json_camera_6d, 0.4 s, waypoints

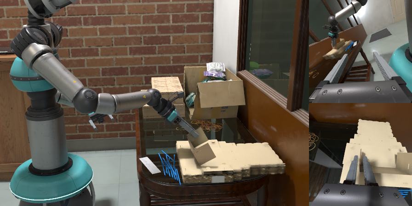R 163 123 1440, 75 63 22, 3 30 -95, 16. L -240 98 1703, 38 33 -86, -86 48 -19, 80. Camera 1144, -2 -95 -30
{"right": {"position": [0.163, 0.123, 1.440], "rotation": [0.667, -0.717, -0.204, 0.026, 0.296, -0.955], "gripper": 0.016}, "left": {"position": [-0.240, 0.098, 1.703], "rotation": [-0.346, -0.813, -0.468, -0.857, 0.476, -0.194], "gripper": 0.080}}

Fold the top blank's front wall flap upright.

{"right": {"position": [0.160, 0.124, 1.441], "rotation": [0.481, -0.841, -0.250, 0.026, 0.299, -0.954], "gripper": 0.016}, "left": {"position": [-0.240, 0.098, 1.703], "rotation": [-0.346, -0.813, -0.468, -0.857, 0.477, -0.194], "gripper": 0.080}}
